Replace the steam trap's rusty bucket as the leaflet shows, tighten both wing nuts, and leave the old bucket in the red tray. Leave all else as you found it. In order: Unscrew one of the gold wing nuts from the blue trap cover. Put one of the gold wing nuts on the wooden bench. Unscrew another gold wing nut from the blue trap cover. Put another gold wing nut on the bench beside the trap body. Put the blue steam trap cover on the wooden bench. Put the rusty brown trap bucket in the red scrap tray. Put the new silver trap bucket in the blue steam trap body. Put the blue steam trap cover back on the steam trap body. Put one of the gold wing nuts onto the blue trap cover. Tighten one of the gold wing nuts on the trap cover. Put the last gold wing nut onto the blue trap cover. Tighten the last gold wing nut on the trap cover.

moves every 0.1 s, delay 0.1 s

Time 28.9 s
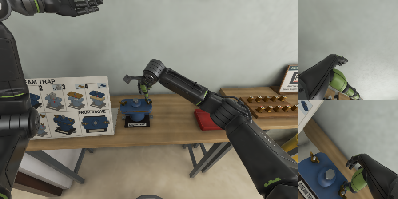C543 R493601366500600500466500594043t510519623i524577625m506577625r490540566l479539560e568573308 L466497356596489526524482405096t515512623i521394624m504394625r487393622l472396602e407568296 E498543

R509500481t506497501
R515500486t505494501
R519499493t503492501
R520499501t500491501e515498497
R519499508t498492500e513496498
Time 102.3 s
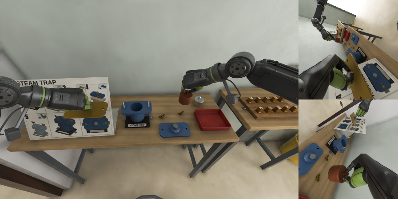C543 R548584353505586550400500509002t515534624i516558625m507545563r490543556l478542551e622549277 L438586329498582557400500496006t515469624i516441625m507455563r490457556l478459551e375580251 E498543

R556501497500507500500e517503468
R555500497500507500500
R555500497500507500500
R553502498500507500500
R545516498499506499500
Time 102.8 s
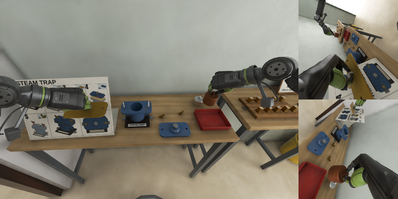C543 R579585352511587549403499523002t515534624i516558625m507545563r490543556l478542551e631551260 L438585329498582557400500496006t515469624i516441625m507455563r490457556l478459551e375579251 E498543

R533531498499505499500
R518543498
R506550498
R500550499
R499545499
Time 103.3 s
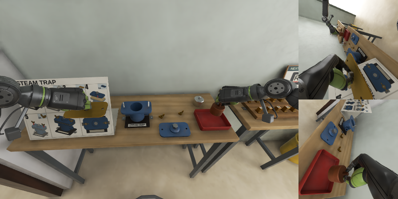C543 R591606352514587547404500528002t515534624i516558625m507545563r490543556l478542551e633554253 L438585329498582557400500496006t515469624i516441625m507455563r490457556l478459551e375579251 E498543

R499531498501500500500
R500517498
R500510498
R499508499
R499504499
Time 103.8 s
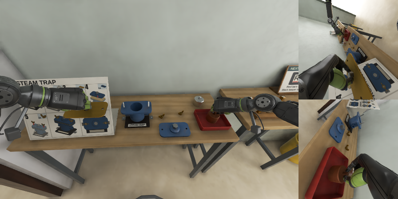C543 R591620351514587548404500528002t515534624i516558625m507545563r490543556l478542551e632558255 L438585329498582557400500496006t515469624i516441625m507455563r490457556l478459551e375579251 E498543

hold
hold
hold
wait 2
R499498499
hold
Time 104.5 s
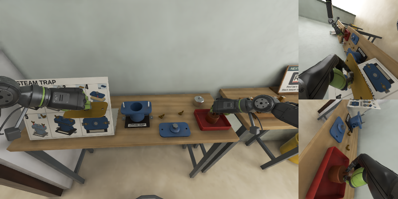C543 R591620352514587548404500528002t515534624i516558625m507545563r490543556l478542551e632558255 L438585329498582557400500496006t515469624i516441625m507455563r490457556l478459551e375579251 E498543

hold
hold
R499499499t500507498i501494498
R499500499t499500500i500499500e500497502
Rt500498500i500502500
Rt500496500i499504500
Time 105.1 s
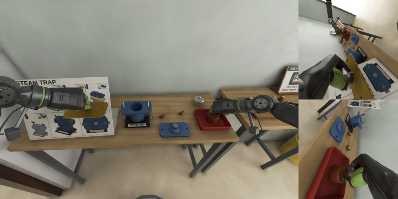C543 R590621352514587548404500528002t515534624i516558625m507545563r490543556l478542551e632558256 L438585329498582557400500496006t515469624i516441625m507455563r490457556l478459551e375579251 E498543

Rt500491500i499510500m500500502r500499502l500499501
R501497499i499509500m500501504r500500504l500500503
R501486499t500495500i500506500m500499504r500499504l500499503
R500474500m500499507r500497504l501497504
R497465507501499500500r500497504l501498505
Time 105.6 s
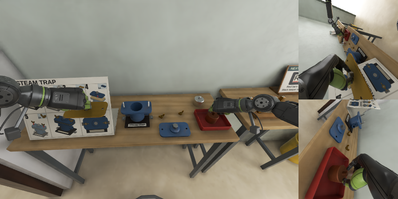C543 R591618352514587548404500528017t515525624i515568626m507545566r490543559l478541554e632557255 L438585329498582557400500496006t515469624i516441625m507455563r490457556l478459551e375579251 E498543

R494465516501498500500m499501504r500499503l500500503
R491477530503497499500m499500502r500500502l500501503
R489492541504496499500m500500502r500500502
R488500546504495499500r500500502e480505543
R488501546504495499500m500500502r500500502e477504542
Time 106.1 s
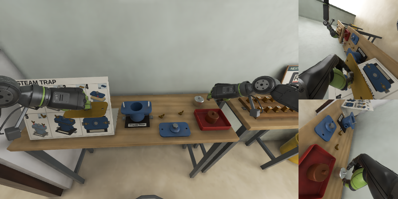C543 R587606364513585552403500524017t515525624i515569626m506544572r490540564l478540559e629556265 L438585329498582557400500496006t515469624i516441625m507455563r490457556l478459551e375579251 E498543

R488504542505496499500l501499501
R489508538505496499500r500500501
R494515523
R498518508
R501512500501500500500
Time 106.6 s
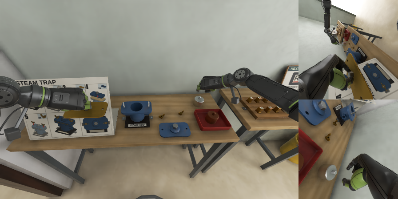C543 R581610385510581557401500516017t515525624i515569626m506544574r490540566l479539560e617561283 L438586328498582557400500496006t515469624i516441625m507455563r490457556l478459551e375579250 E498543

R501503498
hold
hold
R501506497i500499500
R502512495t501505499i501495499m500500499r500500499l500500499
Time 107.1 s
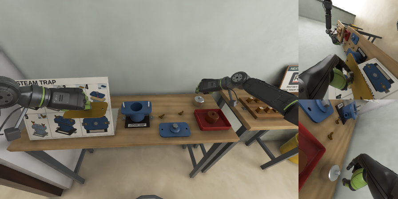C543 R581614386510581558401500516017t515525624i515569626m506544574r490540566l479539560e617563283 L438585329498582557400500496006t515469624i516441625m507455563r490457556l478459551e375579251 E498543

R502513495t501503500i500497500m500499500r500500501
R501511497t501505499i500495499r500500499
R500510498t500498500i499501500m500500501r500500501
R500509499t500504499i500496499m500501500r500500499
R500505499t500498500i500501500r500500501
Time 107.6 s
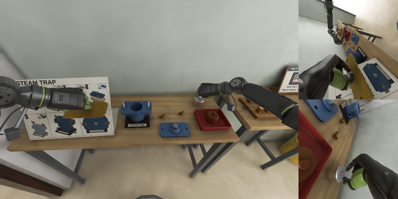C543 R582620384510581558401500516010t515529624i516564625m506543574r490540566l479539559e617566283 L438585329498582557400500496006t515469624i516441625m507455563r490457556l478459551e375579251 E498543

Rt500503499i500496499m500500499r500500499
Rt500507499i501493498m500500497r500500497l500501498
Rt501511498i502489497l501500497 Lt503474490i504523490
Rt500500501i500500501m500500501r500500501l500500501
Rt500496501i499505501
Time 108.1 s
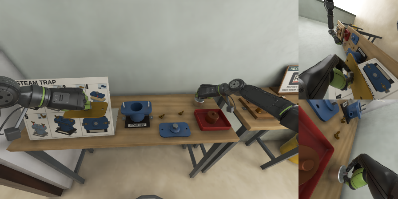C543 R582622384509581558401500516003t516534623i516559624m506544572r490540563l479539557e617567283 L438585329498582557400500496006t515469624i516441625m507455563r490457556l478459551e375579251 E498543

Rt500501500i499500500m500500501r500501501l500500501 Li502525489
Rt501509498i501492498m500500497r500500497l501500498
Rt501512497i502489497r500500497
Rt499497501i499504501m500500502r500500502l500500501
Rt500501500i499500500m500500502r500500502
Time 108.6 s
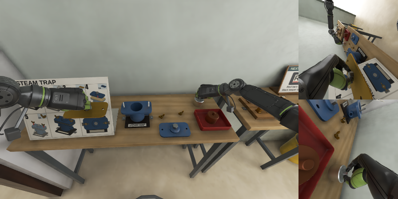C543 R582622384510581558401500516002t516535623i516559624m506544571r490540563l479539557e617567283 L438586329498582557400500496006t516468624i516441625m507455563r490457556l478459551e375579251 E498543

Rt500506498i500495498m500500499r500501499l500501499
Rt501510497i502491497r500500497
Rm500500497
Rt500509498i501492498m500500497r500500497l501500498
Rm500500497l501501498
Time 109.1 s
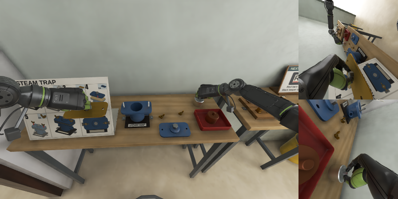C543 R582622384510581558401500516001t516535623i517559624m507544570r490540562l479540556e617567283 L438586329498582557400500496006t516468624i516441625m507455563r490457556l478459551e375579251 E498543

Rm500500497r500500497l500500498
R500497499t501510497i501491497m500500497r500500497l500500498
R500486499t501511497m500500497l500500498e501491502
R500472499
R500458499i502490497m500501497r499501498l500501498 L500497498
